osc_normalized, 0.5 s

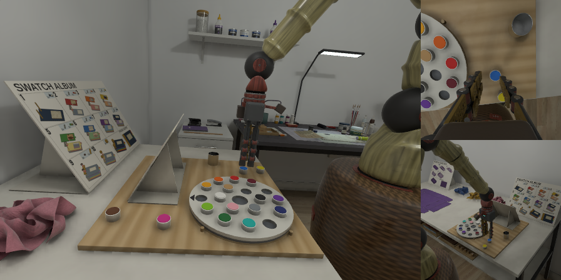R 441 94 73, 0 1 -100, 32 -95 -1, 37. Base. Camera 334 701 299, 35 -89 -28, -92 -38 8

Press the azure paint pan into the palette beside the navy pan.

[0.016, -0.039, -0.056, -0.004, 0.001, 0.000, 0.44, 0.000, 0.000, 0.000]
